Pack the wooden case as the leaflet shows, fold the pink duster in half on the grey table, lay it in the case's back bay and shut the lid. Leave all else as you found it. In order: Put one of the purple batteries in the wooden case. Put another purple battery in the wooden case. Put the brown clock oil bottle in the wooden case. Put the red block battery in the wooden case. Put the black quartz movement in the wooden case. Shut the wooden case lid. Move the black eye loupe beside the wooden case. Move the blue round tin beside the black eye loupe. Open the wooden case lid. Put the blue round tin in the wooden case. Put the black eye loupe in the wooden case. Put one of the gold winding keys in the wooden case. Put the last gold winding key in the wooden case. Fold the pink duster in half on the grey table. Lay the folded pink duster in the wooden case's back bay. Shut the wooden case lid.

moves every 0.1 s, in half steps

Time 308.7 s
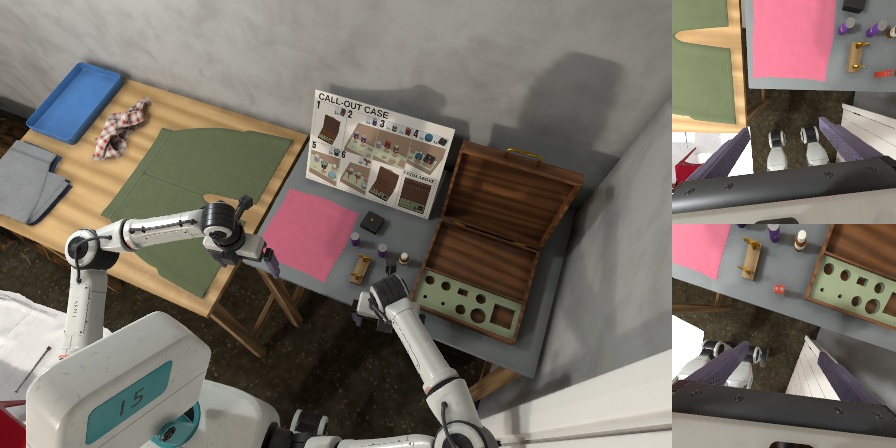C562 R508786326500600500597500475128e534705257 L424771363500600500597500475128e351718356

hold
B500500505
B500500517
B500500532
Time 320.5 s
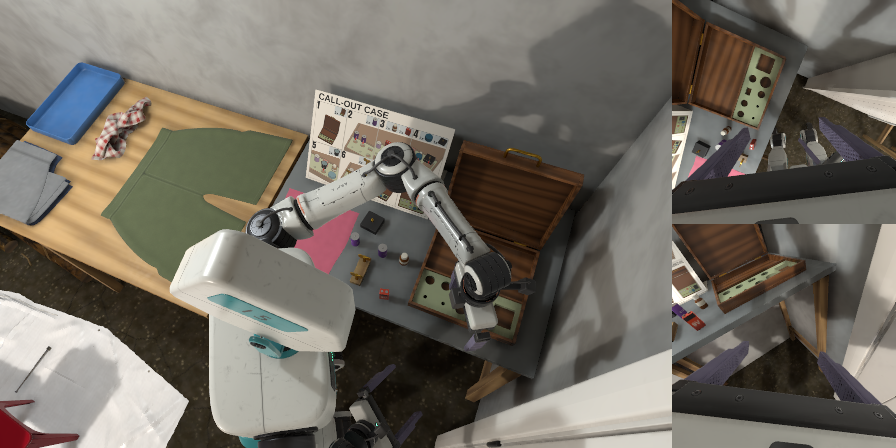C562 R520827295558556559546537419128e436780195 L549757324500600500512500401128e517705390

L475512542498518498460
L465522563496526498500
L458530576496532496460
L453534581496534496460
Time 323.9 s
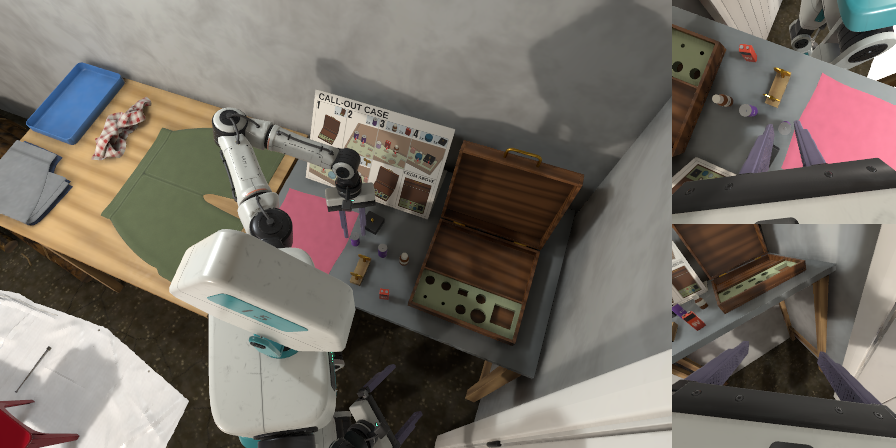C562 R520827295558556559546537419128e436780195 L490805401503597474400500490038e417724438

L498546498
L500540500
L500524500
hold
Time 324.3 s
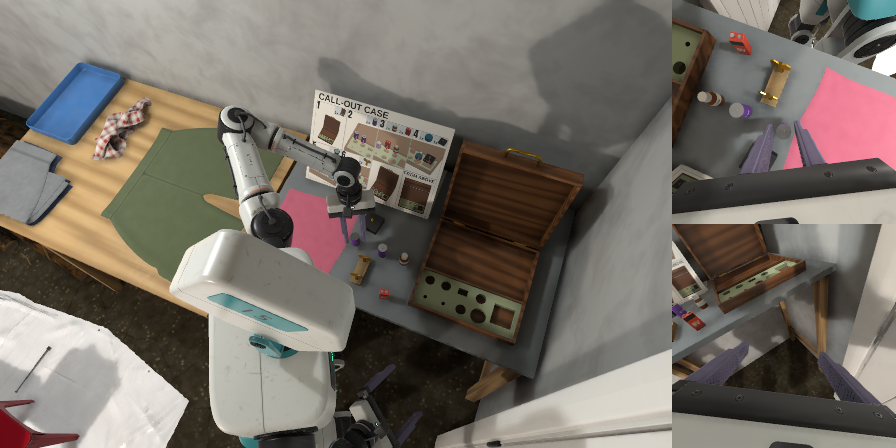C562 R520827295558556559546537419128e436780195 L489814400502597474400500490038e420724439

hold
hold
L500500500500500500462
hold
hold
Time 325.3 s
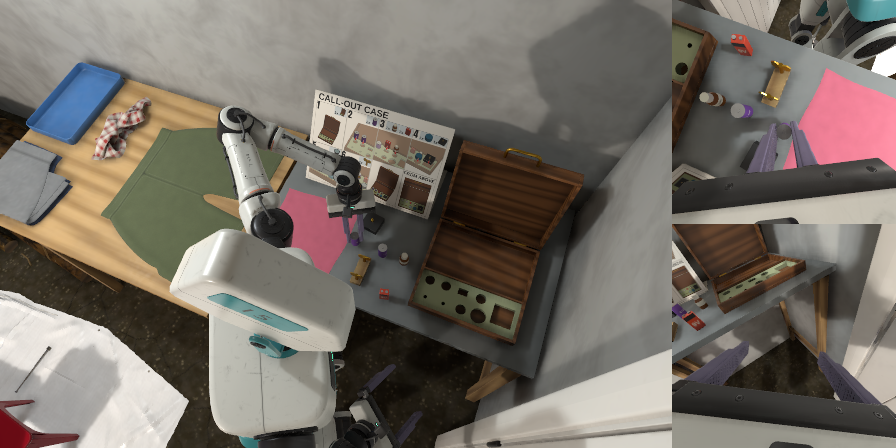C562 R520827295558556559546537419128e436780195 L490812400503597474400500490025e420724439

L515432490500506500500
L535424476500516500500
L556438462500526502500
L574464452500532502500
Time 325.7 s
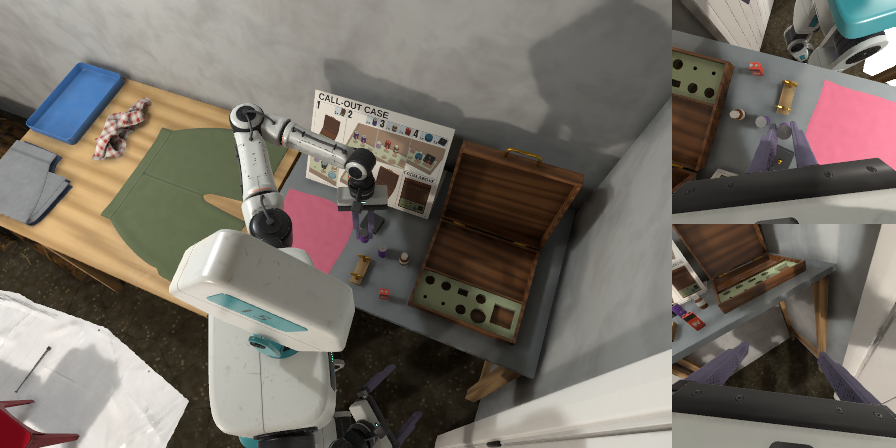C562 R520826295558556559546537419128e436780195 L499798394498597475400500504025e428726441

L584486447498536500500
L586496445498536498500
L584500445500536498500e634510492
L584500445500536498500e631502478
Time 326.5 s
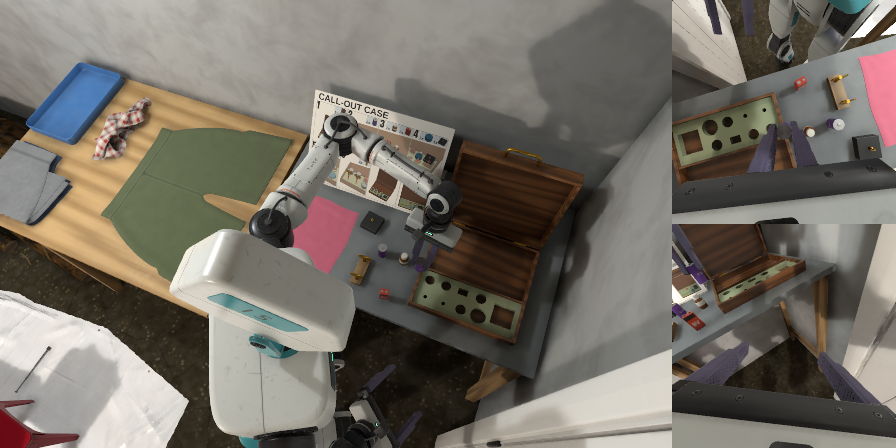C562 R520827295558556559546537419128e436780195 L533797372485596479416499554025e485730433

L560526462498524498500
L528546483498512498500
L506544499
L500522502
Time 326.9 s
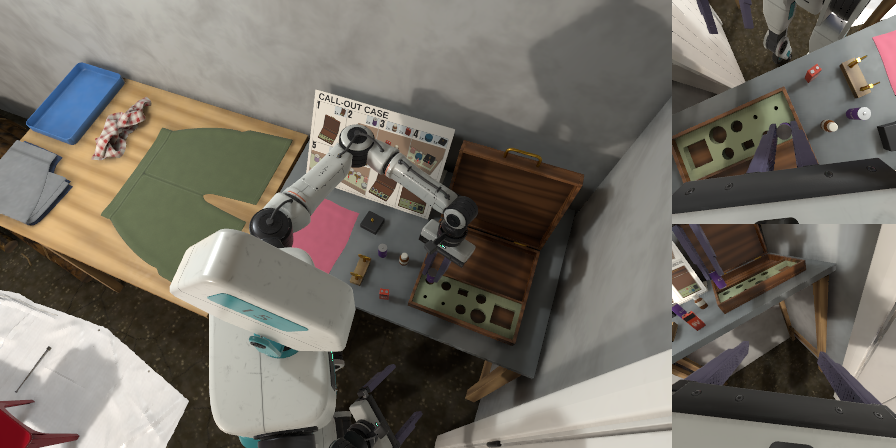C562 R520827295558556559546537419128e436780195 L541805366483596480423500564025e494734427

hold
hold
hold
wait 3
L498512502504498498500
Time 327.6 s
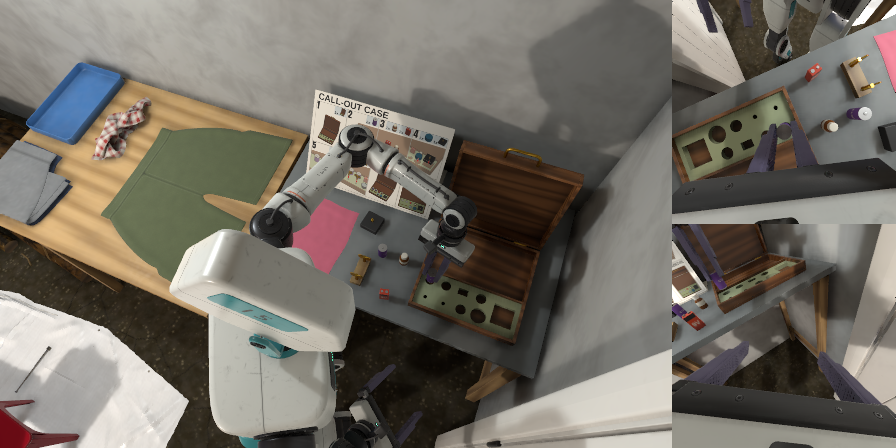C562 R520827295558556559546537419128e436780195 L542805367484597480423500563025e494734427

L498524504506498497500
L498528502502500496500
L500524502
L500520502
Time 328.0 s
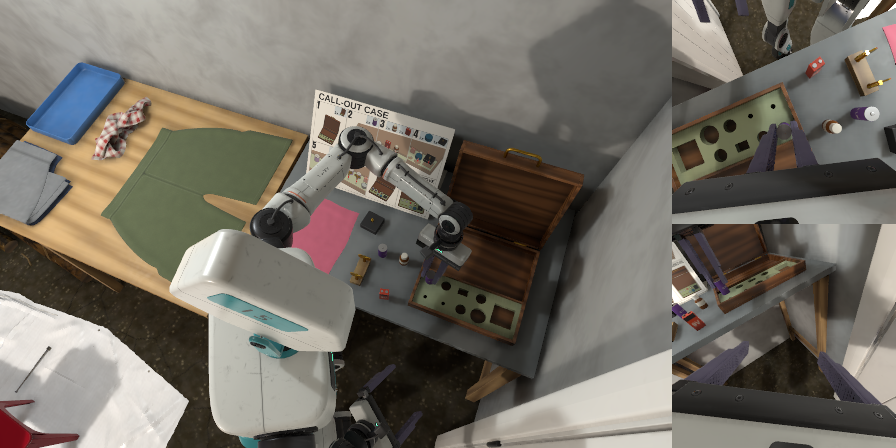C562 R520827295558556559546537419128e436780195 L541811367486597482422500563025e494736427

L500516500e502500498
hold
L500502500
hold
hold
L500502500500500500513
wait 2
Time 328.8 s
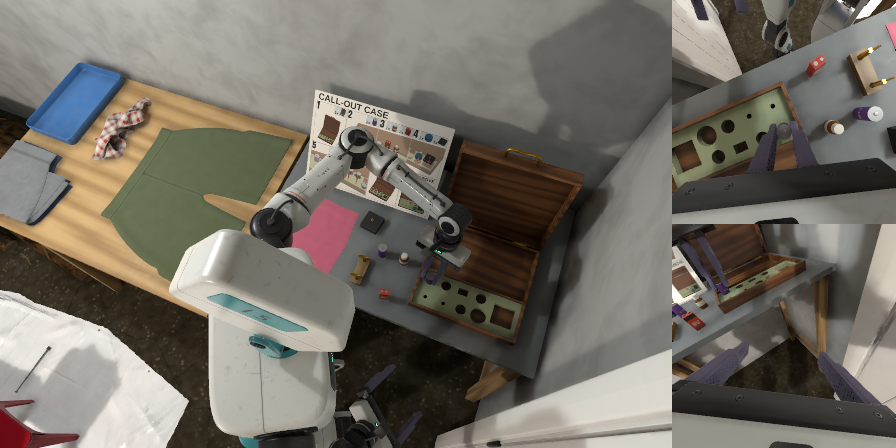C562 R520827295558556559546537419128e436780195 L541812367486597482422500563025e494736427

hold
hold
hold
L498484502
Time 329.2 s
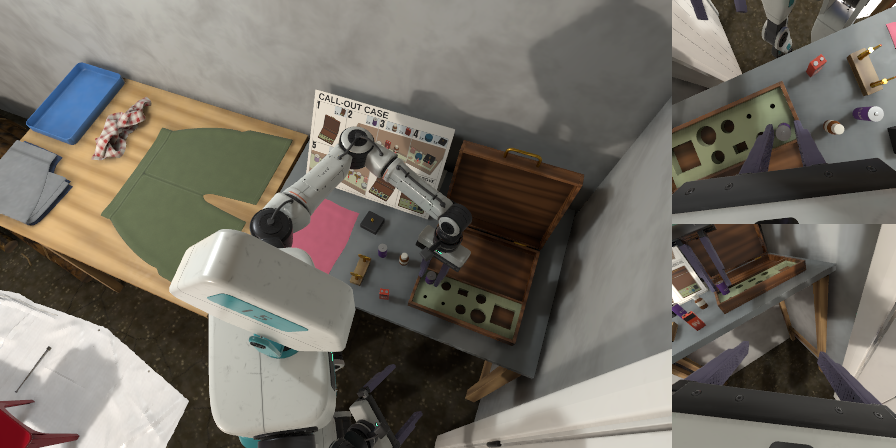C562 R520827295558556559546537419128e436780195 L541813367485597482423500563038e494736427

L496458504502500498500
L478450518504500496500
L447462541509500493500
L425480558511500491500
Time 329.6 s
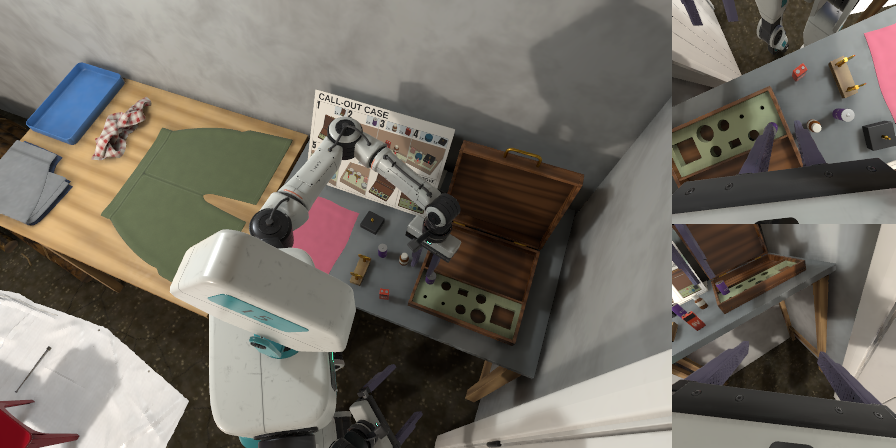C562 R520827295558556559546537419128e436780195 L535804372489598486422501563038e487732432

L419492564513500491500
L419500564513500491500
L419502562513502489500
L428506555513500491500
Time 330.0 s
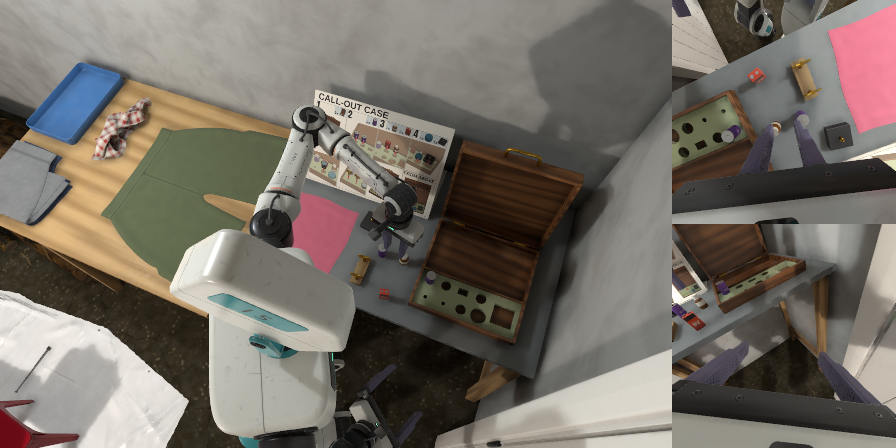C562 R520827295558556559546537419128e436780195 L515803387499600496423501564038e466730441

L445512540509500495500
L469512523506500499500
L487506509
L498502502
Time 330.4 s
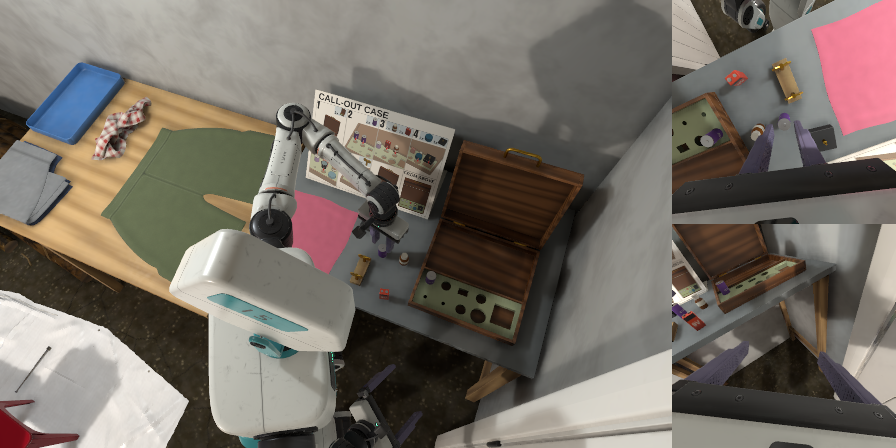C562 R520827295558556559546537419128e436780195 L510805391501600500423500563038e455730443

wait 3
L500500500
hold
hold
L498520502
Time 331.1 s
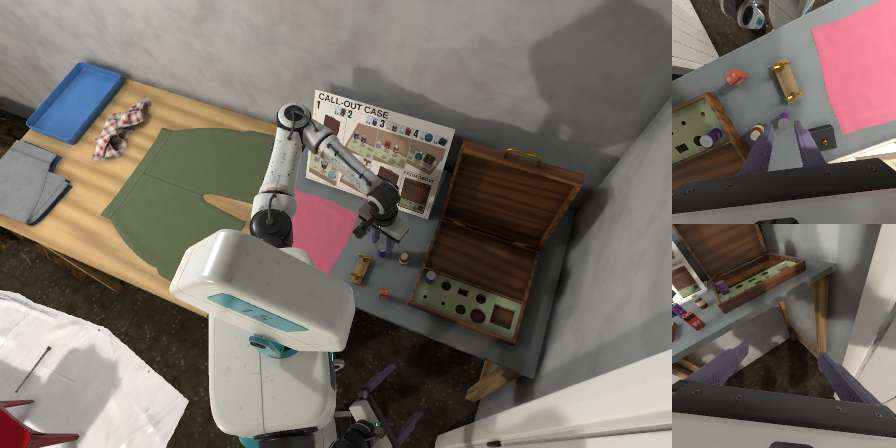C562 R520827295558556559546537419128e436780195 L510805391500600500423500563038e456730443

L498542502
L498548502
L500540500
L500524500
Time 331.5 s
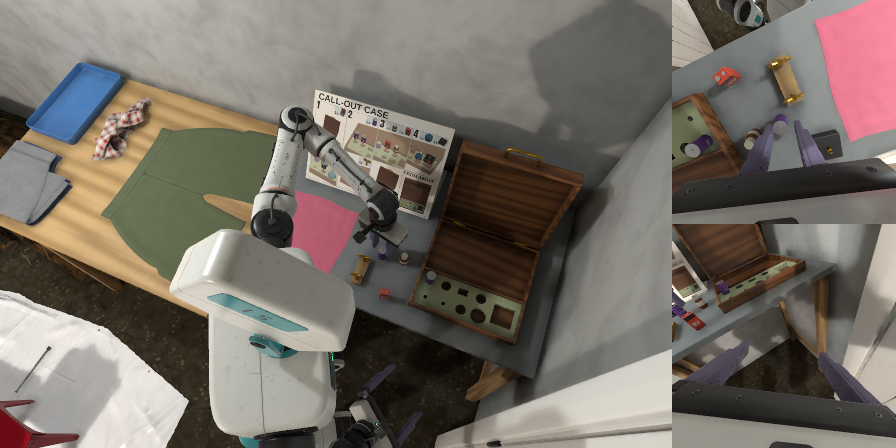C562 R520827295558556559546537419128e436780195 L509814392500600500423500563038e457732443

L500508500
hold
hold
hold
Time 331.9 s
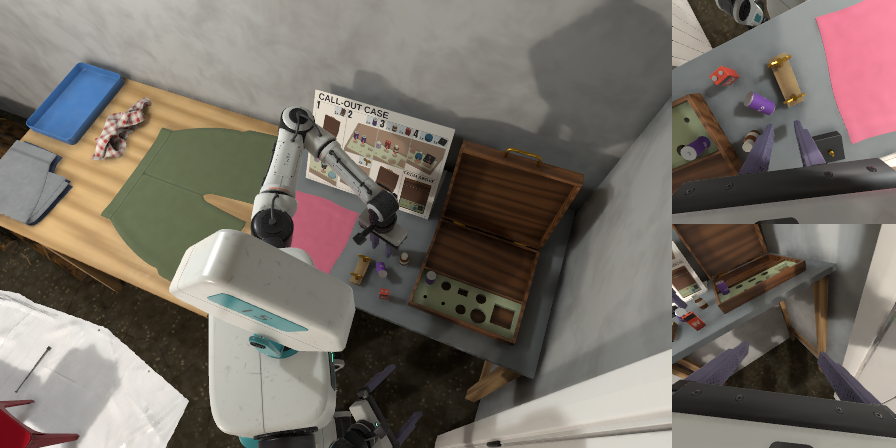C562 R520827295558556559546537419128e436780195 L509815392500600500423500563038e457732443

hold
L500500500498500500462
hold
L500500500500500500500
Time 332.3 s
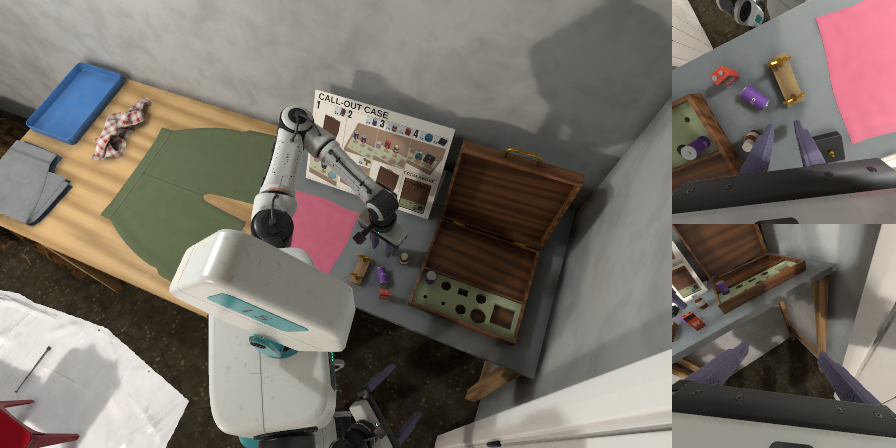C562 R520827295558556559546537419128e436780195 L509815392500600499423501563036e456732443

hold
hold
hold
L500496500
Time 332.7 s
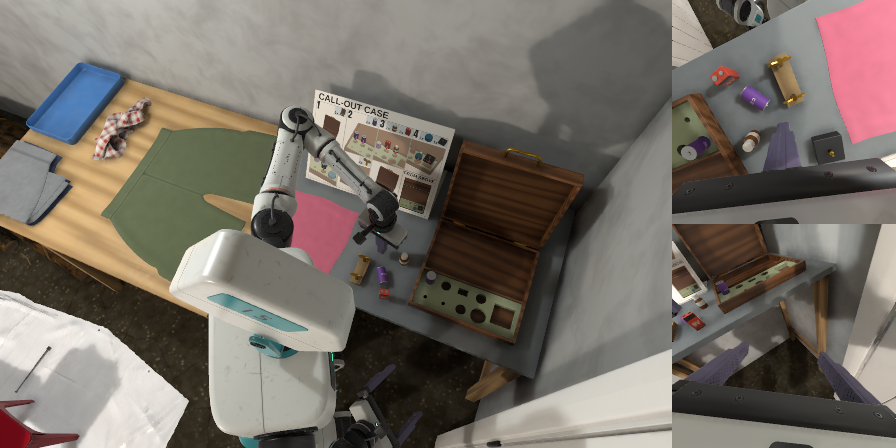C562 R520827295558556559546537419128e436780195 L509815392500600500423500563000e456732443

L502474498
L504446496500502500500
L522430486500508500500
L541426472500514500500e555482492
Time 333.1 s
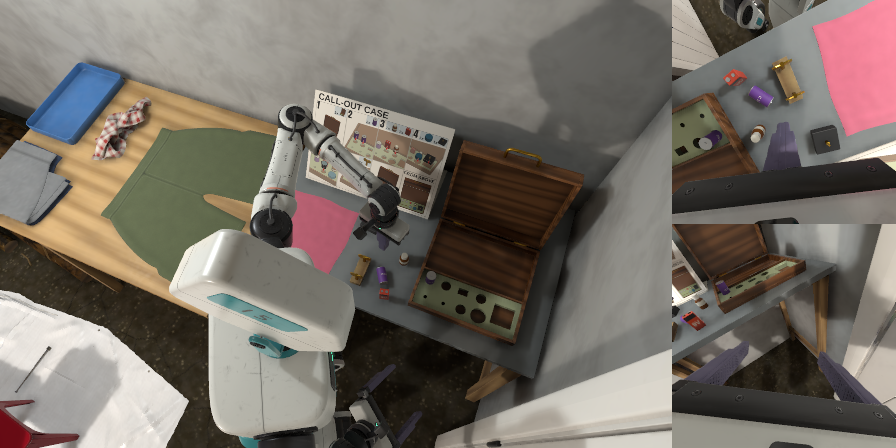C562 R520826295558556559546537419128e436780195 L511805390501600500424501565000e458730443

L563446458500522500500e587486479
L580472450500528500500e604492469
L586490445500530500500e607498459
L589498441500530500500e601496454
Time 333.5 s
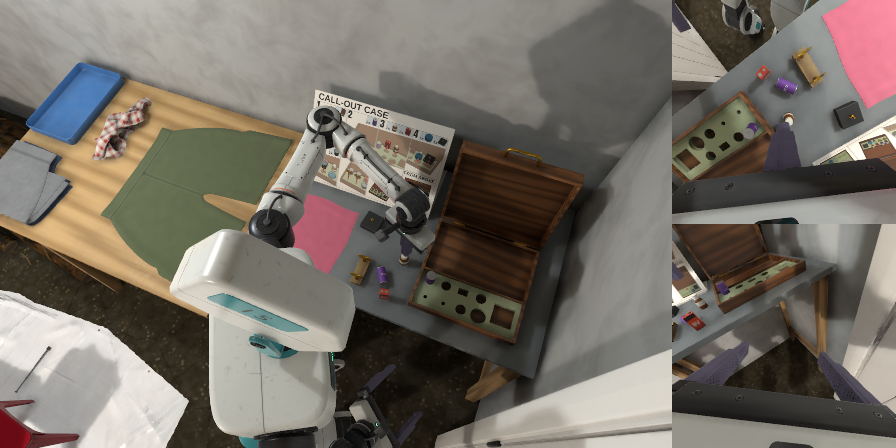C562 R520826295558556559546537419128e436780195 L525797381500600500436500577000e478728437

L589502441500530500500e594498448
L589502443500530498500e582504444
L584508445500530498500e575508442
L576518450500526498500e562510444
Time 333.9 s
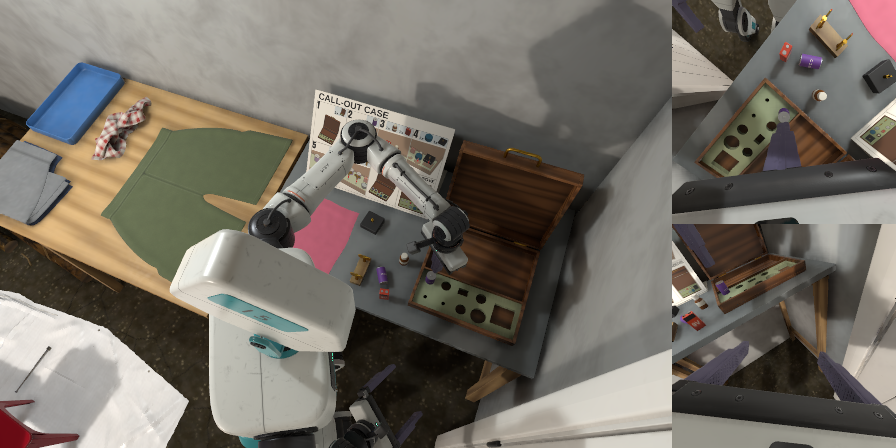C562 R520826295558556559546537419128e436780195 L547798367499600500458499591000e498728424

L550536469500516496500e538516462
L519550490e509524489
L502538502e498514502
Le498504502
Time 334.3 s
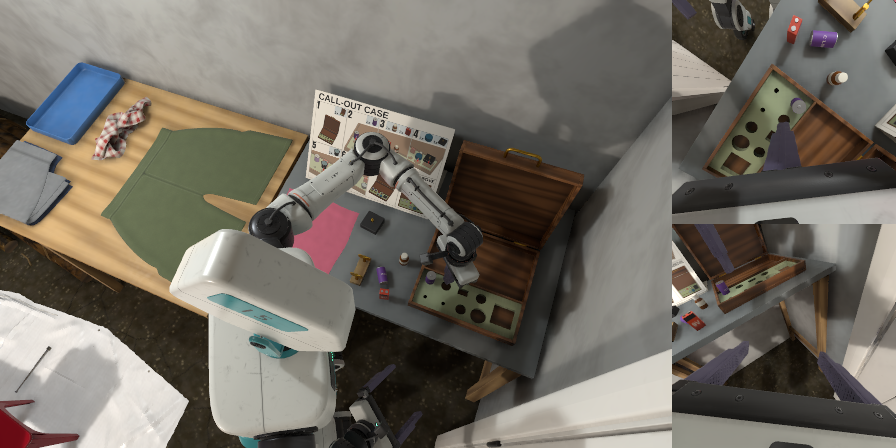C562 R520826295558556559546537419128e436780195 L553805363500600501465499594000e503732419

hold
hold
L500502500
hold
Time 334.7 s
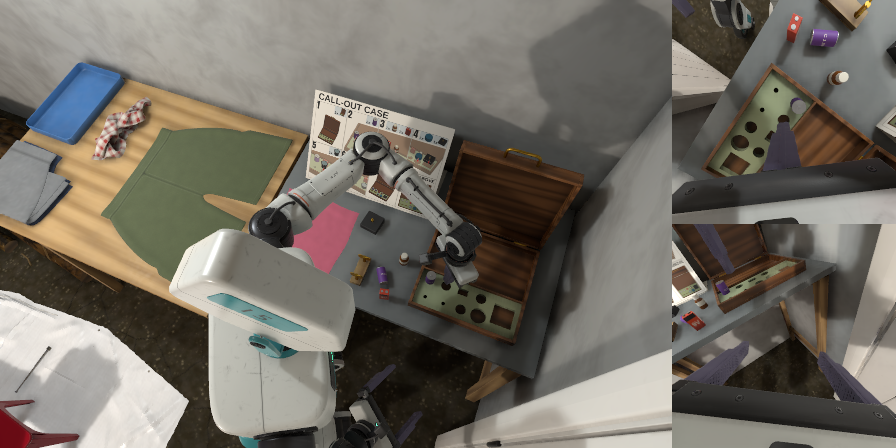C562 R520827295558556559546537419128e436780195 L553806363501600500465500594000e503732419

hold
L490488503496494504538
L479478504491486505500
L469484507489476507500
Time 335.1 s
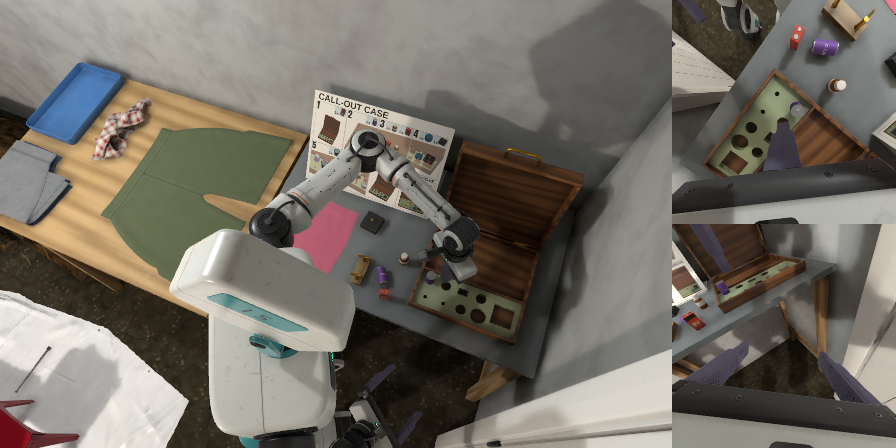C562 R520826295558556559546537419128e436780195 L550803364499600496458503591004e501731421

L461494508489472509500
L459500508487470509500
L459500508485468508500
L459500508485468508500
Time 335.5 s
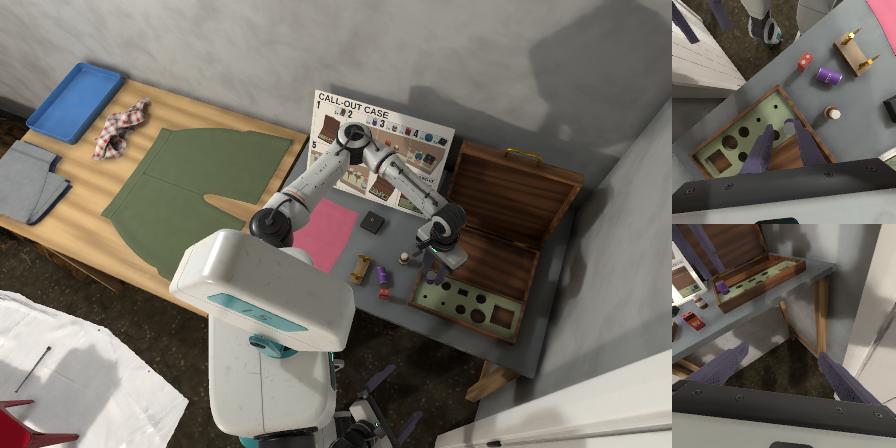C562 R520827295558556559546537419128e436780195 L541803365495599485437508577038e493733428

L459498508487470511500
L459500508487470511500
L459500508487470509500
L461498506485470508500
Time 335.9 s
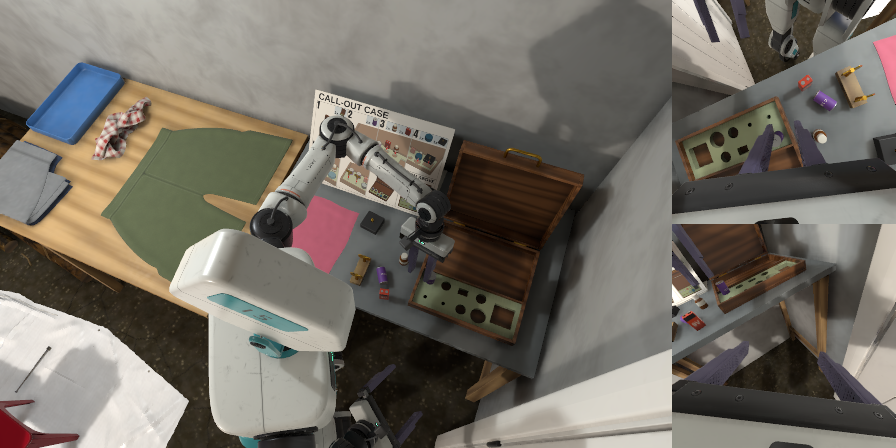C562 R520827295558556559546537419128e436780195 L532803367493596474420511560038e482734434

L461498506485470510500
L461500508487470511500
L461500508487470509500
L461498508485468508500
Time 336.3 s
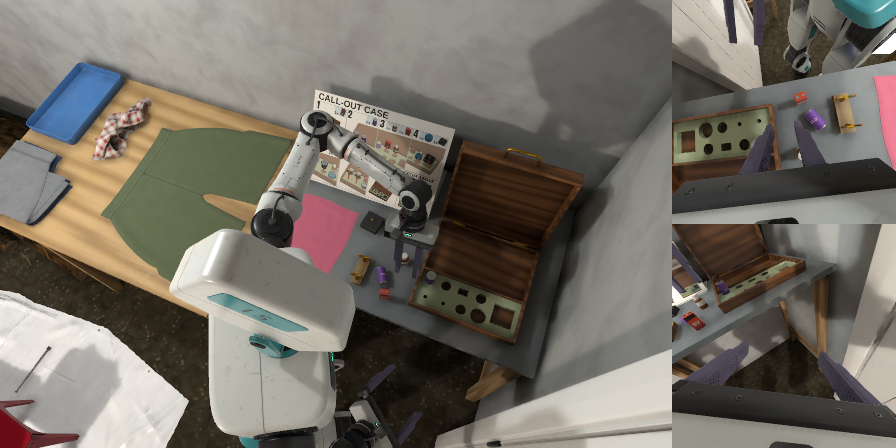C562 R520827295558556559546537419128e436780195 L523803369494592462408510538038e470734440

L461498508485468508500
L463498508487470509500
L463498508487470511500
L463498508485470510500
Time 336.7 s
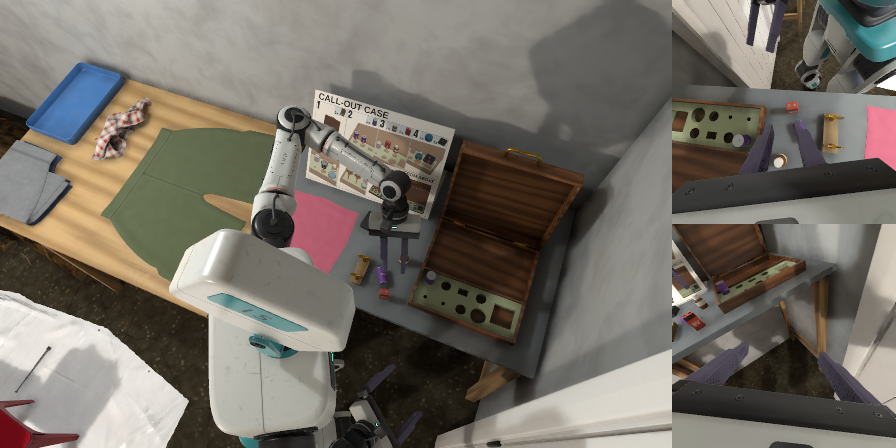C562 R520827295558556559546537419128e436780195 L515802370499587451401506514038e455732443

L463500508485470508500
L463506510487470509500
L467514509487472509500
L479532504491484505500
